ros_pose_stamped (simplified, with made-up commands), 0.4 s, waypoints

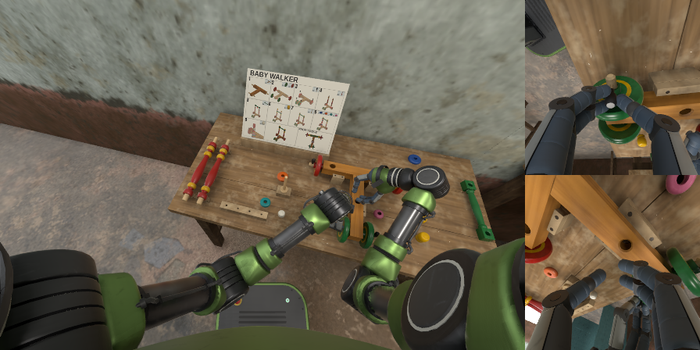R 467 -357 137, 4 31 -95, -83 -52 -21, 16, tips 0 -17 146, 12 16 147, -12 16 147. L 370 -276 104, -14 -24 -96, 87 -50 0, 6, tips 0 12 145, 12 -11 147, -12 -11 146. Base. Head 0 57. Camera 102 -2 841, 54 0 -84, 0 -100 0
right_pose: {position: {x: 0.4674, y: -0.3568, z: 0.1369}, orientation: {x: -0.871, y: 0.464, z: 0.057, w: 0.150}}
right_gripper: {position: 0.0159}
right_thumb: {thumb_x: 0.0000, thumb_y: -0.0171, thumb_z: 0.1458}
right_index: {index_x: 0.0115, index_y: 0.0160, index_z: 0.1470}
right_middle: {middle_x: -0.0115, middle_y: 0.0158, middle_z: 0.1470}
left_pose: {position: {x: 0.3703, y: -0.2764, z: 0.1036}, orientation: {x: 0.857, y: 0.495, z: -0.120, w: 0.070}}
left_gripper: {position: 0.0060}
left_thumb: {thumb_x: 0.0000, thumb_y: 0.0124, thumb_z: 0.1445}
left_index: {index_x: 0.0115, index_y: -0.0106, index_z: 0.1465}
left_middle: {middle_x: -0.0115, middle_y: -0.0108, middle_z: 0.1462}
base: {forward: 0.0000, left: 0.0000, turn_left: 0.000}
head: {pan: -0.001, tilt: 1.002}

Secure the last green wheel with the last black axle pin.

right_pose: {position: {x: 0.4674, y: -0.3569, z: 0.1368}, orientation: {x: -0.871, y: 0.464, z: 0.057, w: 0.150}}
right_thumb: {thumb_x: 0.0000, thumb_y: -0.0172, thumb_z: 0.1458}
right_index: {index_x: 0.0115, index_y: 0.0159, index_z: 0.1470}
right_middle: {middle_x: -0.0115, middle_y: 0.0155, middle_z: 0.1469}
left_pose: {position: {x: 0.3703, y: -0.2772, z: 0.0920}, orientation: {x: 0.857, y: 0.495, z: -0.120, w: 0.070}}
left_gripper: {position: 0.0000}
left_thumb: {thumb_x: 0.0000, thumb_y: 0.0055, thumb_z: 0.1419}
left_index: {index_x: 0.0115, index_y: -0.0046, index_z: 0.1442}
left_middle: {middle_x: -0.0115, middle_y: -0.0058, middle_z: 0.1442}
